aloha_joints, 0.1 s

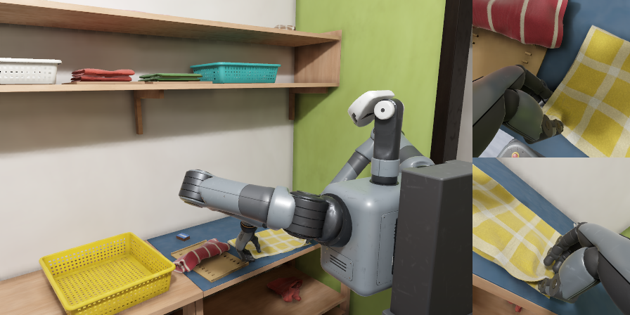R joints 112 52 -134 116 -163 46 -50, 566 -157 27, 29 2 -96, 95 9 29, 20, tips 17 28 124, 25 65 124, 6 65 124, -14 65 121. L joints 86 63 -105 117 69 -52 152, 552 98 27, 1 -62 -78, -39 -72 57, 17, tips 16 -30 124, 25 -64 125, 6 -63 125, -14 -62 121. Torso joints 603. Base. Camera -530 694 663, 88 -43 -20, -44 -90 -2
[1.501, 1.096, -1.832, 2.047, 1.204, -0.912, 2.657, 0.17, 0.016, -0.030, 0.124, 0.025, -0.064, 0.125, 0.006, -0.063, 0.125, -0.014, -0.062, 0.121, 1.947, 0.904, -2.345, 2.027, -2.837, 0.804, -0.871, 0.21, 0.017, 0.028, 0.124, 0.025, 0.065, 0.124, 0.006, 0.065, 0.124, -0.014, 0.065, 0.121, 0.603, 0.000, 0.000, 0.000]

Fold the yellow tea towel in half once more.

[1.499, 1.097, -1.833, 2.047, 1.202, -0.910, 2.657, 0.17, 0.016, -0.030, 0.124, 0.025, -0.063, 0.125, 0.006, -0.063, 0.125, -0.014, -0.065, 0.121, 1.946, 0.905, -2.345, 2.030, -2.839, 0.806, -0.870, 0.21, 0.017, 0.029, 0.124, 0.025, 0.065, 0.124, 0.006, 0.065, 0.124, -0.014, 0.065, 0.121, 0.603, 0.000, 0.000, 0.000]
